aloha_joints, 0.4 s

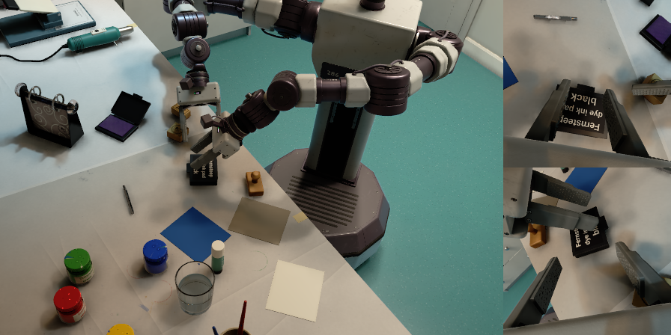R joints -48 84 56 135 -46 -7 -70, 466 -322 812, 69 39 -61, 37 -91 -16, 82. L joints 104 -14 -102 70 -39 1 -65, 549 -311 813, 27 -63 -73, -92 -40 0, 47. Torso joints 488. Camera 1373 65 1755, -66 -18 -73, -33 94 7
[1.814, -0.241, -1.779, 1.229, -0.688, 0.022, -1.135, 0.45, -0.846, 1.468, 0.978, 2.356, -0.808, -0.122, -1.221, 0.79, 0.488]

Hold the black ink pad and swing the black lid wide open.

[1.814, -0.241, -1.779, 1.229, -0.688, 0.022, -1.135, 0.45, -0.849, 1.472, 0.968, 2.353, -0.794, -0.123, -1.255, 0.78, 0.488]
